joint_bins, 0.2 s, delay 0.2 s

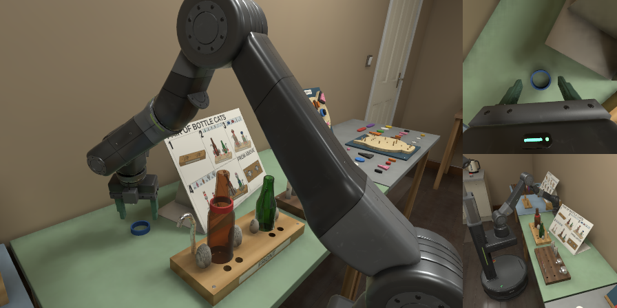R joints -5 51 74 -14 50 70, 670 -50 50, 11 -17 -98, -83 -55 0, 74. Torso joints 377. Base. Camera 125 390 483, 48 -80 -35, -85 -53 5

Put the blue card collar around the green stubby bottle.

128 133 129 127 122 130 172 128 128 128 128
